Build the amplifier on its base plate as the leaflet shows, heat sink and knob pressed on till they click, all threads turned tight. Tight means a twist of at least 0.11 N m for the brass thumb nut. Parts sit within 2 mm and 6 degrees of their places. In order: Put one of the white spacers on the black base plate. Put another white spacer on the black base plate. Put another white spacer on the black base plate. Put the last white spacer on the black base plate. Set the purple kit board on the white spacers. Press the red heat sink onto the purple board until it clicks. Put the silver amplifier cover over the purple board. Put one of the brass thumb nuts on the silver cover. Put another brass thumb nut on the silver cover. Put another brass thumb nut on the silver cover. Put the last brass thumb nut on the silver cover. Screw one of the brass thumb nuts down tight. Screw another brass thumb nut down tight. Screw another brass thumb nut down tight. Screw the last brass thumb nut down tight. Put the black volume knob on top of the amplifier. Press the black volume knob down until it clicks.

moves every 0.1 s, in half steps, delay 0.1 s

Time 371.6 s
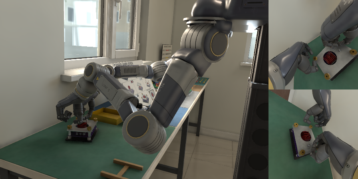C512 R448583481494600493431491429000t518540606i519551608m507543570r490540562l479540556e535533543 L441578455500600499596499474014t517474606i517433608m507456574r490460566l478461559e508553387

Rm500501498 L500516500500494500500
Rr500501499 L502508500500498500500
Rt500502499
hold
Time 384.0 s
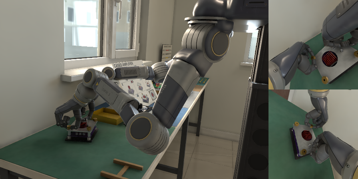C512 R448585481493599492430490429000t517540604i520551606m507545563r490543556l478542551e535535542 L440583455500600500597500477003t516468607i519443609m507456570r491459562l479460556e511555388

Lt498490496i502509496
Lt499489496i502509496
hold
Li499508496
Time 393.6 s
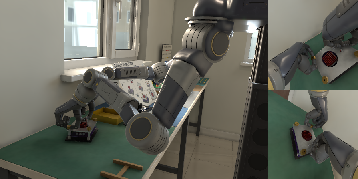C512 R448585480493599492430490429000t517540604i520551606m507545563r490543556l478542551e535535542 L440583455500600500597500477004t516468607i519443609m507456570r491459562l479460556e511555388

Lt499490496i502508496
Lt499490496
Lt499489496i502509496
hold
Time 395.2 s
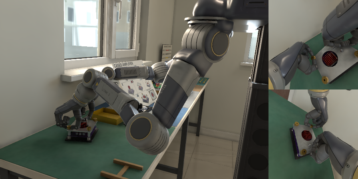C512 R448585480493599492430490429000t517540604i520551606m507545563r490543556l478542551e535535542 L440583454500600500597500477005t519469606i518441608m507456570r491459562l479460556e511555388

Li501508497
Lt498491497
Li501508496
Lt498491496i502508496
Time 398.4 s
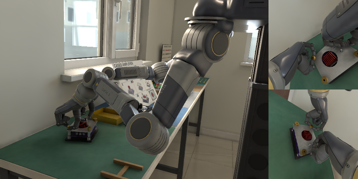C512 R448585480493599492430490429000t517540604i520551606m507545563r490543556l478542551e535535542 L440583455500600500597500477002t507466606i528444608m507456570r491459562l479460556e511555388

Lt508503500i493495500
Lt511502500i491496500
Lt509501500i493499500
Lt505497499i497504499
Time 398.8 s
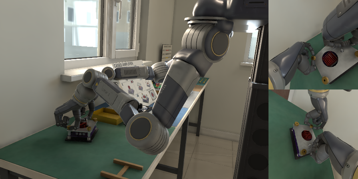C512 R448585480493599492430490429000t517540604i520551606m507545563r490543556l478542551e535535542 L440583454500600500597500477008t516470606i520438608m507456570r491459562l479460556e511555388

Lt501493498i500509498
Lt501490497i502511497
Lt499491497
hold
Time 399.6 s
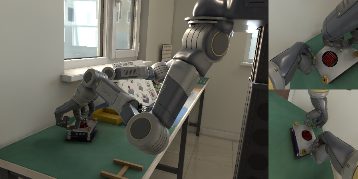C512 R448585480493599492430490429000t517540604i520551606m507545563r490543556l478542551e535535542 L440583455500600500597500477003t516468607i519443608m507456570r491459562l479460556e511555388

Lt498489496i502509496
hold
Lt501489496
Lt499499499i503500500
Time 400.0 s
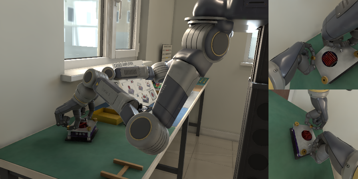C512 R448585480493599492430490429000t517540604i520551606m507545563r490543556l478542551e535535542 L440583455500600500597500477000t510466607i524445608m507456570r491459562l479460556e510555388

Lt497501499i504497500
Li504497500
Lt500502500i500496500
Lt506503500i495496500
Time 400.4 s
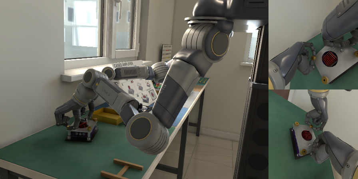C512 R448585480493599492430490429000t517540604i520551606m507545563r490543556l478542551e535535542 L440583455500600500597500477003t507467606i528442608m507456570r491459562l479460556e511555388

Lt510503500i491496500
Lt510502500i492497500
Lt506499500i495501500
Lt503494499i499507499
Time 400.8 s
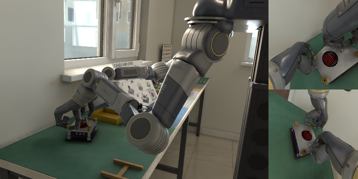C512 R448585480493599492430490429000t517540604i520551606m507545563r490543556l478542551e535535542 L440583454500600500597500477009t516470607i520438608m507456570r491459562l479460556e511555388

Lt501491497i501511497
Lt499491497i502510497
hold
Lt498491497
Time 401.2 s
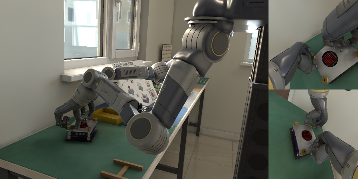C512 R448585480493599492430490429000t517540604i520551606m507545563r490543556l478542551e535535542 L440583455500600500597500477004t518468607i519443609m507456570r491459562l479460556e511555388

Li502508496
Lt498490496
Li502508496
Lt499490496i501509496
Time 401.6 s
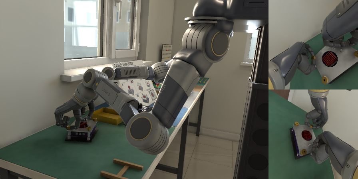C512 R448585480493599492430490429000t517540604i520551606m507545563r490543556l478542551e535535542 L440583455500600500597500477003t514467607i521443609m507456570r491459562l479460556e511555388

Lt500489496
Li499508496
Lt498498500i502501500
Lt497500500i504499500
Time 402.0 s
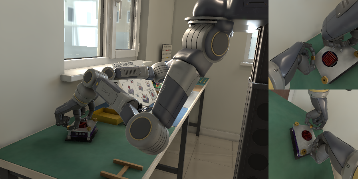C512 R448585480493599492430490429000t517540604i520551606m507545563r490543556l478542551e535535542 L440583455500600500597500477000t510466607i524445609m507456570r491459562l479460556e511555388

Lt496501499i504497500
Lt499501499i502496500
Lt504502499i497495500
Lt509503500i492496500
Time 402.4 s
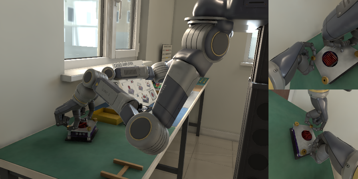C512 R448585480493599492430490429000t517540604i520551606m507545563r490543556l478542551e535535542 L440583455500600500597500477004t507467607i528442609m507456570r491459562l479460556e510555388

Lt510502500i490497500
Lt508500500i494500500
Lt504496499i498505499
Lt502492497i501509497
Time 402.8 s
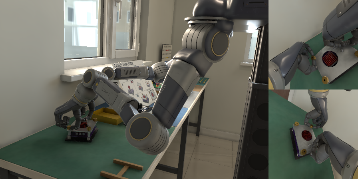C512 R448585480493599492430490429000t517540604i520551606m507545563r490543556l478542551e535535542 L440583454500600500597500477007t518469607i518439609m507456570r491459562l479460556e511555388

Lt501490497i502510497
Lt499491497i501508497
hold
Lt498491496i501508496
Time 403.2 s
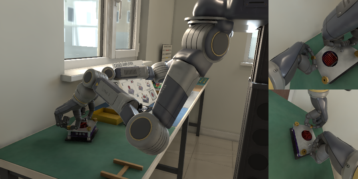C512 R448585480493599492430490429000t517540604i520551606m507545563r490543556l478542551e535535542 L440583455500600500597500477004t517468607i519443609m507456570r491459562l479460556e511555388

Lt498491496i502508496
Lt498490496i503508496
Li503509496
Lt499489496i502509496
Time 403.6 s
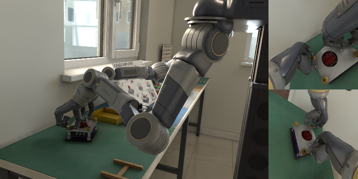C512 R448585480493599492430490429000t517540604i520551606m507545563r490543556l478542551e535535542 L440583455500600500597500477003t513467607i521443609m507456570r491459562l479460556e511555388

hold
Li499508496
Lt498499500i503500500
Lt497501500i504497500
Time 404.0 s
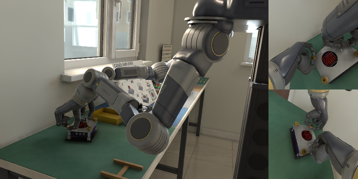C512 R448585480493599492430490429000t517540604i520551606m507545563r490543556l478542551e535535542 L440583455500600500597500477000t510465607i526446608m507456570r491459562l479460556e511555388

Li503496500
Lt502502499i499495500
Lt507503499i494495500
Lt510503500i490496500
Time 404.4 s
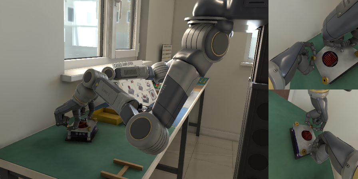C512 R448585480493599492430490429000t517540604i520551606m507545563r490543556l478542551e535535542 L440583455500600500597500477004t509467607i527441608m507456570r491459562l479460556e510555388

Lt509501500i492499500
Lt506498499i496503499
Lt502494498i500508498
Lt501491497i502510497
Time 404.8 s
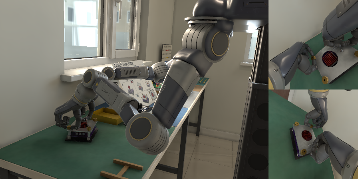C512 R448585480493599492430490429000t517540604i520551606m507545563r490543556l478542551e535535542 L440583455500600500597500477006t519469606i518440608m507456570r491459562l479460556e511555388

Lt499491497i502509497
Li501508497
Lt498491497
L500502500i501508496
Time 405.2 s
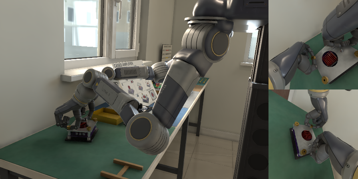C512 R448585480493599492430490429000t517540604i520551606m507545563r490543556l478542551e535535542 L440583455500600500597500477004t517468607i519443608m507456570r491459562l479460556e511555388

Lt498490496i503508496
Lt498490496
Lt499489496i502509496
Lt500489496
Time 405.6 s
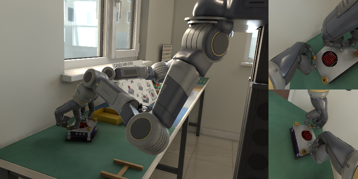C512 R448585480493599492430490429000t517540604i520551606m507545563r490543556l478542551e535535542 L440583455500600500597500477002t513467607i523444608m507456570r491459562l479460556e511555388

hold
Lt498498500i502501500
Lt497501500i504498500
Lt497502499i504497500
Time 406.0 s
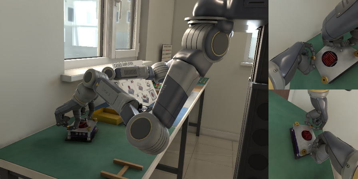C512 R448585480493599492430490429000t517540604i520551606m507545563r490543556l478542551e535535542 L440583455500600500597500477000t509466607i526445608m507456570r491459562l479460556e511555388

Lt500502499i501496500
Lt505502500i496496500
Lt509503500i491496500
Lt510502500i491497500
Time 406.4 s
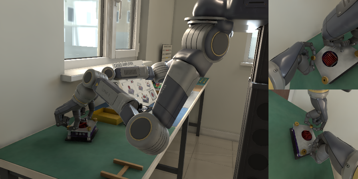C512 R448585480493599492430490429000t517540604i520551606m507545563r490543556l478542551e535535542 L440583454500600500597500477006t511468607i525440608m507456570r491459562l479460556e511555388

Lt507500500i495501500
Lt504496499i499506499
Lt501492497i501510497
Lt500490497i501510497
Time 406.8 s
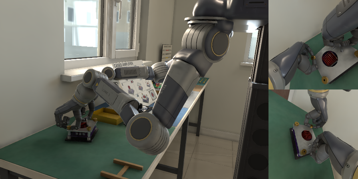C512 R448585480493599492430490429000t517540604i520551606m507545563r490543556l478542551e535535542 L440583454500600500597500477005t519469607i519442608m507456570r491459562l479460556e511555388

Lt498491497
hold
Lt498491496i502508496
Lt498491496i503508496
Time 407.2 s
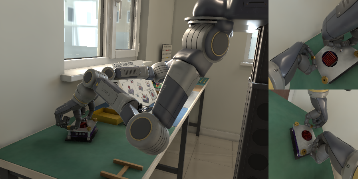C512 R448585480493599492430490429000t517540604i520551606m507545563r490543556l478542551e535535542 L440583455500600500597500477004t517467607i518443609m507456570r491459562l479460556e511555388

Lt498490496i503509496
Li502509496
Lt500490496
Lt500489496i499508496
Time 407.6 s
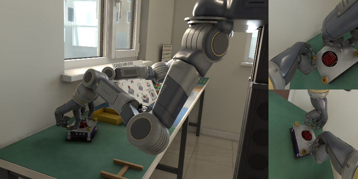C512 R448585480493599492430490429000t517540604i520551606m507545563r490543556l478542551e535535542 L440583455500600500597500477002t512467607i523444609m507456570r491459562l479460556e511555388

Li499508496
Lt497500500i503500500
Lt497502500i504497500
Li502496500
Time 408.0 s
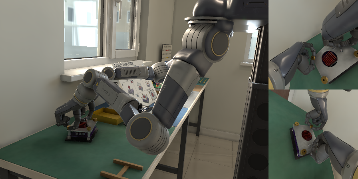C512 R448585480493599492430490429000t517540604i520551606m507545563r490543556l478542551e535535542 L440583455500600500597500477000t509465607i526446608m507456570r491459562l479460556e511555388

Lt503502500i498495500
Lt508503500i493495500
Lt511503500i491496500
Lt508501499i493499500
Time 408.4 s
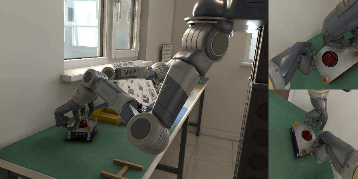C512 R448585480493599492430490429000t517540604i520551606m507545563r490543556l478542551e535535542 L440583454500600500597500477007t513469607i523439609m507456570r491459562l479460556e511555388

Lt505497499i497504499
Lt501493498i500509498
Lt500490497i501511497
Lt499491497
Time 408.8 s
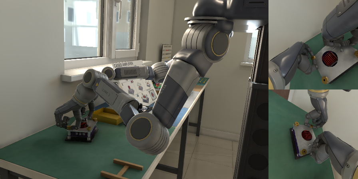C512 R448585480493599492430490429000t517540604i520551606m507545563r490543556l478542551e535535542 L440583454500600500597500477005t519468607i518442608m507456570r491459562l479460556e511555388

Lt499492497
Lt498492497i502508496
Lt498491496
Li503508496
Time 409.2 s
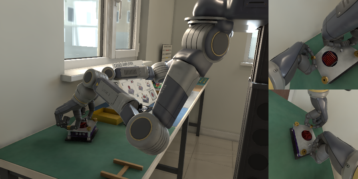C512 R448585480493599492430490429000t517540604i520551606m507545563r490543556l478542551e535535542 L440583455500600500597500477003t516467607i519443609m507456570r491459562l479460556e511555388

Lt499490496i503509496
Lt499490496
Lt499489496i500509496
hold
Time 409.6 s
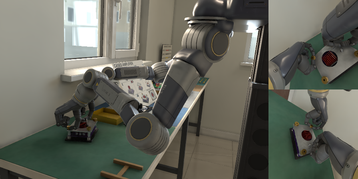C512 R448585480493599492430490429000t517540604i520551606m507545563r490543556l478542551e535535542 L440583455500600500597500477001t512466607i524445608m507456570r491459562l479460556e511555388

Lt498499500i502500500
Lt497501500i503497500
Lt497502500i503496500
Lt501502499i500496500
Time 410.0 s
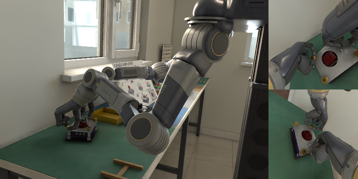C512 R448585480493599492430490429000t517540604i520551606m507545563r490543556l478542551e535535542 L440583455500600500597500477002t508466607i528444608m507456570r491459562l479460556e511555388

Lt506503499i495496500
Lt510503500i491496500
Lt510502500i492497500
Lt506499500i495501500
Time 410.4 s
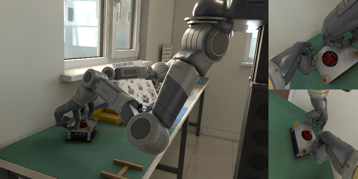C512 R448585480493599492430490429000t517540604i520551606m507545563r490543556l478542551e535535542 L440583454500600500597500477007t513469606i523439609m507456570r491459562l479460556e511555388

Lt503495498i499507498
Lt501491498i501511497
Lt499491498i502510497
Li501508497
